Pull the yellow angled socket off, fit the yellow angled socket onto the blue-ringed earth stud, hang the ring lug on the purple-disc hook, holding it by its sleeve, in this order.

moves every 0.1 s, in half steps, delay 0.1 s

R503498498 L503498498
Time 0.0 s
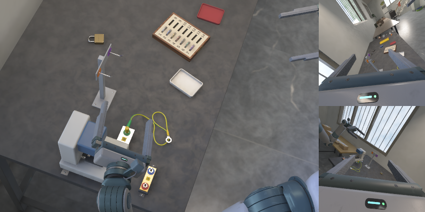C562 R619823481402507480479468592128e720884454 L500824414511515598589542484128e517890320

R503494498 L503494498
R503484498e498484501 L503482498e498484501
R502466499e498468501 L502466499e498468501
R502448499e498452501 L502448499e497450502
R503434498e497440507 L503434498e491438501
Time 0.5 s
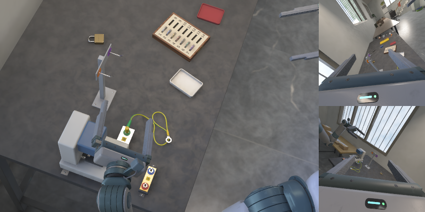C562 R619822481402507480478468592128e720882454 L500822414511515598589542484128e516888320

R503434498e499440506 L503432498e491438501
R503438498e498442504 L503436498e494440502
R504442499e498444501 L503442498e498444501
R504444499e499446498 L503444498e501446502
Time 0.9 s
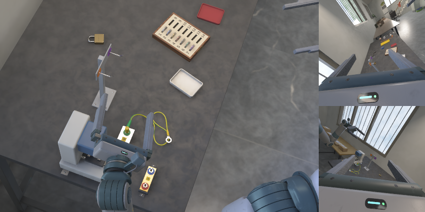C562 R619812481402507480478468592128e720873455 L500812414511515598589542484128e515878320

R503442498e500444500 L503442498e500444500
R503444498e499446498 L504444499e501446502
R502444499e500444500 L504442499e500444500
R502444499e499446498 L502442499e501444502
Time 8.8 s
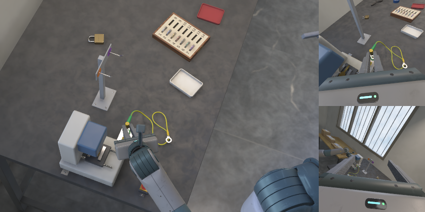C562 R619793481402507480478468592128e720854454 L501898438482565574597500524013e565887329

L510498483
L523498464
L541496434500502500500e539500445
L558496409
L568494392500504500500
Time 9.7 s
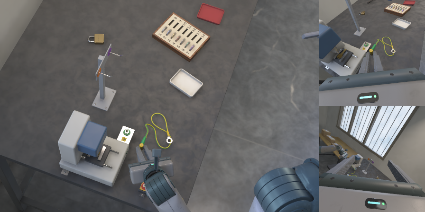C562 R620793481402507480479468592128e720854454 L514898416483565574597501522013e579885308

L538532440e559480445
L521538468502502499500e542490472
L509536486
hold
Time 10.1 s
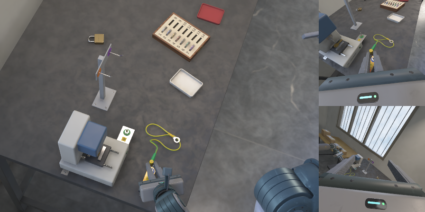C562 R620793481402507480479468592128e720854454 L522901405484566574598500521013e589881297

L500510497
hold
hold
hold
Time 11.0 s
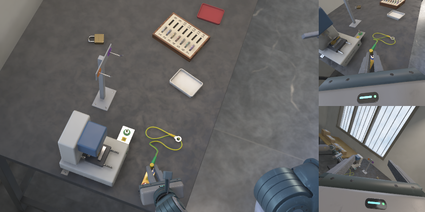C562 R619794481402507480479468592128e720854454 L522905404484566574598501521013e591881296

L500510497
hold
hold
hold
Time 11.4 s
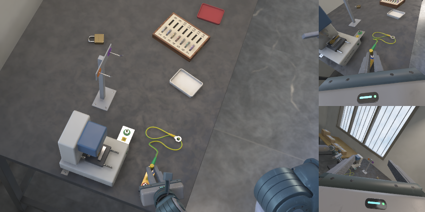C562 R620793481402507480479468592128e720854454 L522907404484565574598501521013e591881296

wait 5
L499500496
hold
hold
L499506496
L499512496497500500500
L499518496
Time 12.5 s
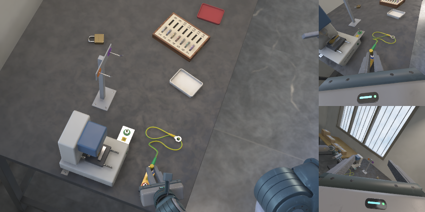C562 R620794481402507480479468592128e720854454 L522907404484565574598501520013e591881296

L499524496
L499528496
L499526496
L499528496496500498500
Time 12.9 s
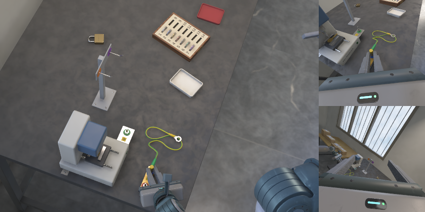C562 R620793481402507480479468592128e720854454 L522910404484565574598501520013e592881296

L499532496
L499532496
hold
hold
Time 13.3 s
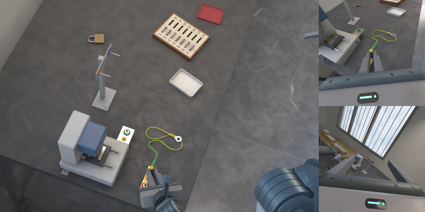C562 R620794481402507480479468592128e720854454 L522911405484565575598501520013e592881295

hold
hold
L499512496
L499502496494500499500
L499496496
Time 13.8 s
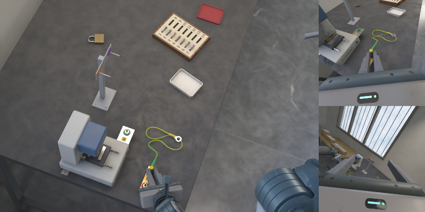C562 R620794481402507480479468592128e720854454 L522911405484565575598501520013e592881295

L499492496497500500500
hold
hold
hold
hold
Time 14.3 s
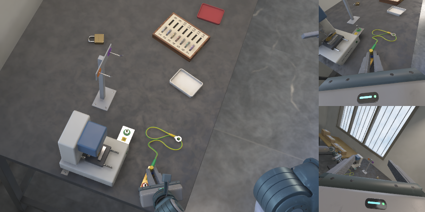C562 R619793482402507480479468592128e720854454 L522911404485566574598500520013e592881296

hold
L500498497500500500500
hold
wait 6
L500498497500500500514
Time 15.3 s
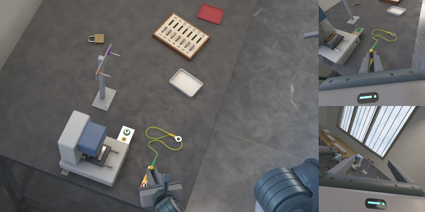C562 R619794481402507480478468592128e720854454 L522911404485566574598500520013e591881296

hold
hold
hold
L500496497
L503480483501498502500
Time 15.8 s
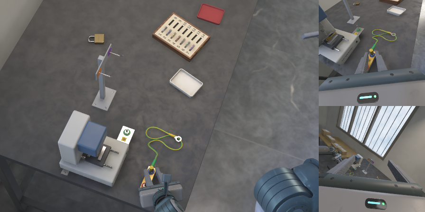C562 R619793481402507480479468592128e720854454 L522911404485566573598500520027e591881296

L507460468
L510430459
L510412463501504502500
L512416489498516501500
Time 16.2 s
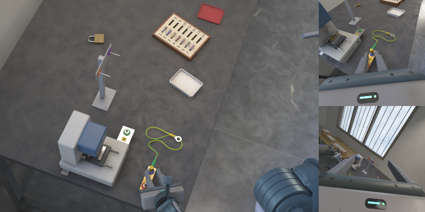C562 R619794481402507480479468592128e720854454 L522906401484566574598501521027e592879292

L513436515497530502500
L514464537495540504500
L516484545494548505500
L517498547494550505500
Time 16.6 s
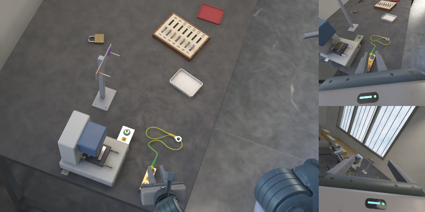C562 R620793481402507480479468592128e720854454 L524895401492567574600502509027e581877289

L517502544492552506500
L517502544494552505500e384486534
L519504543492552506500
L517504544494552505500
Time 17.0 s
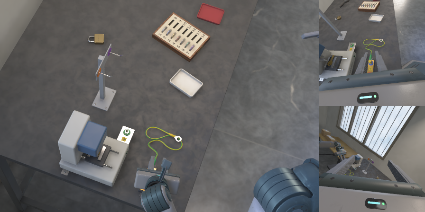C562 R619793481402507480478468592128e720854454 L527895409510570571598505481027e562875291

L517504544492550506500
L516504543492550506500
L516504543492550506500
L515504541494552505500
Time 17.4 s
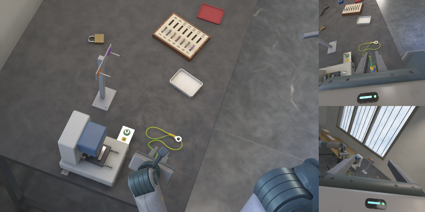C562 R619793481402507480479468592128e720854454 L530896416527573563589506455027e545872299

L515502541494552505500
L515502541494552505500e419476586
L515502541492550506500e426478593
L514502539492550506500e435478598
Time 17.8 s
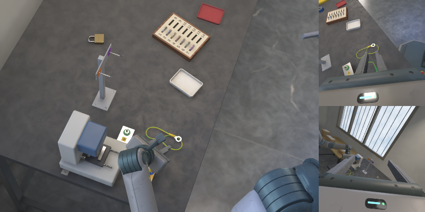C562 R619793481402507480479468592128e720854454 L532898423541576550572506431027e530868311

L512502541492550506500
L511502539494550505500
L511502539494550505500
L511502539492550506500
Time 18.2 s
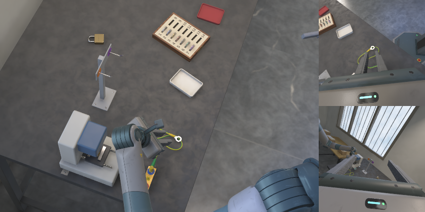C562 R619793481402507480479468592128e720854454 L534898430550579534551505414027e520864326

L511502539493550507500
L511502539493550507500e468470609
L509506533495546506500e469466597
L506514525495534504500e478472572
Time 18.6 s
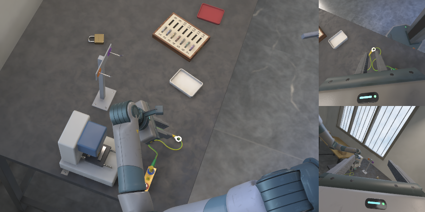C562 R619794481402507480479468592128e720854454 L535899436555582516525502403027e515860343

L503522515497522502500e492486547
L502520506
hold
hold
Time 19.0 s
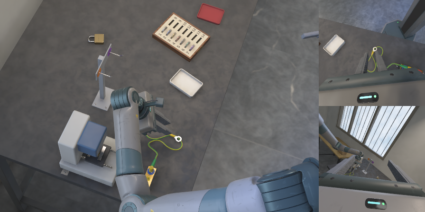C562 R619794481402507480478468592128e720854454 L536902440556583505509500400027e512857352

hold
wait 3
L504498499
hold
hold
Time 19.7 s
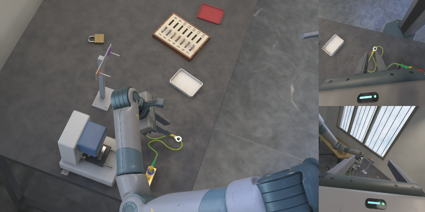C562 R619794481402507480479468592128e720854454 L536903440555583505509500400027e512857353

hold
L503498500
L510510500
L517524500
L527540500500500503500
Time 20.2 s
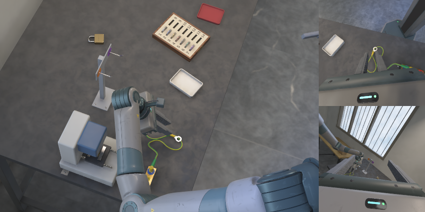C562 R619793481402507480478468592128e720854454 L537904440555583505509500400027e513857353

L530550501
L528548502
L522542499
L513532501
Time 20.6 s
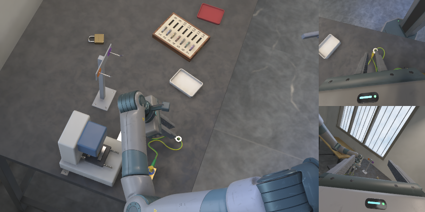C562 R619793481402507480478468592128e720854454 L541911440555584505509500400027e515860353

L509526499
L507516500
L504508499
hold
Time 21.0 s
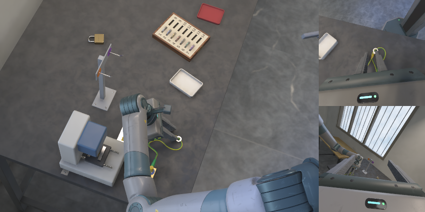C562 R619793481402507480478468592128e720854454 L542916440554584505509500400027e517862352

hold
L502498499501500502474
hold
hold
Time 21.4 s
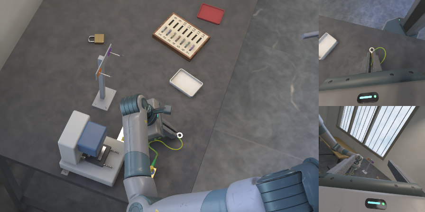C562 R619793481402507480479468592128e720854454 L542916440554584505509500400007e517862352

hold
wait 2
L498480497
L493456497e492490506
L486426498e483482507
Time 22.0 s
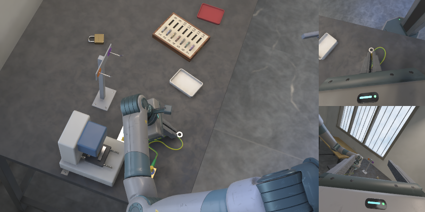C562 R619794481402507480478468592128e720854454 L542915440554584505509501400006e517862352

L481404501504498499500
L475398510512490499500
L470402519519480499500
L469420529526472498500
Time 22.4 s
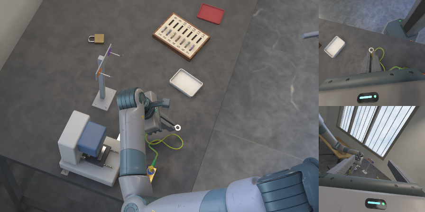C562 R619794481402507480478468592128e720854454 L539901441553584510512504401006e513858352

L469438535532466499500
L471452538534464500500e514518451
L469458539536464499500e524526451
L469458539536464499500
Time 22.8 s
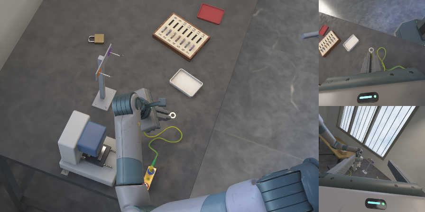C562 R619793481402507480478468592128e720854454 L534891447550580532529520406006e512857344

L469458539536464499500
L466458539536462501500
L466456539536462501500
L467456536536462501500
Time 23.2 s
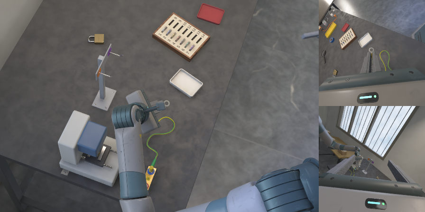C562 R619793481402507480478468592128e720854454 L528885454542572556546536419006e516862337

L467456536537462500500
L467456536537462500500e563548482
L464454536537462500500e569550490
L463454534536462501500e575552498
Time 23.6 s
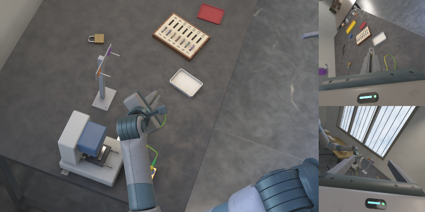C562 R619793481402507480478468592128e720854454 L523879460528558576561550439006e524868332

L463454534536462501500
L463456531536462501500
L465454530537462500500
L464454529537462500500
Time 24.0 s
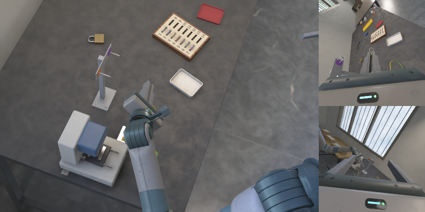C562 R619793481402507480478468592128e720854454 L517872465511542590571560463006e535876331

L464454529536462501500
L464454529536462501500
L463454527534464500500
L463458524534464500500
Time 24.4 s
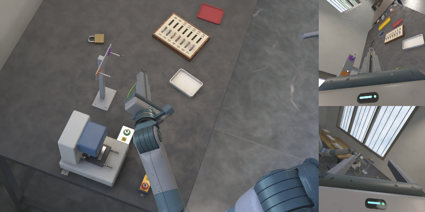C562 R619793481402507480478468592128e720854454 L511865470492524597576565490006e550883335

L461462518533466501500
L463468514530468501500
L464474511527472500500
L469478508523476501500
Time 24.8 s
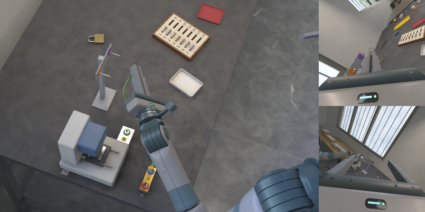C562 R619794481402507480479468592128e720854454 L505859474475507597575564515006e564888342

L474484504517482500500
L484490502510488500500
hold
hold
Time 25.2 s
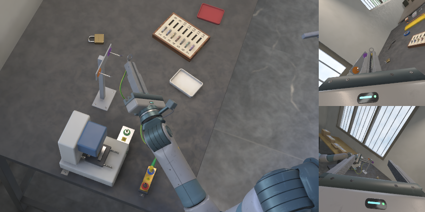C562 R619794481402507480479468592128e720854454 L501857475466499594573562528006e571889348

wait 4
L499498498
hold
hold
L485496503
